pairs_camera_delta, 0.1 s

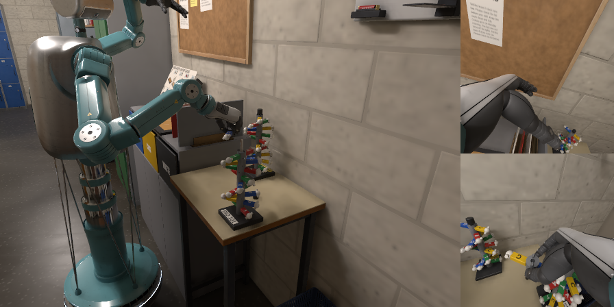R 6 -79 1002, 12 54 83, 98 8 -20, 14, tips 15 24 124, 15 63 126, 7 45 64. L -236 -610 1282, 65 71 -28, -61 27 -74, 96, tips 15 12 123, 21 -106 124, 4 -106 125. Base. Camera 595, 0 -92 -38

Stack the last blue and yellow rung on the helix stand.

R: position x=+11 y=-2 z=-54 rotation rx=+0.0 ry=-1.8 rz=-0.8 grip=-14 thumb thumb_x=+0 thumb_y=+9 thumb_z=-1 index index_x=+1 index_y=-9 index_z=-2 middle middle_x=+0 middle_y=+0 middle_z=+0 | L: position x=+0 y=+0 z=+0 rotation rx=+0.0 ry=+0.0 rz=+0.0
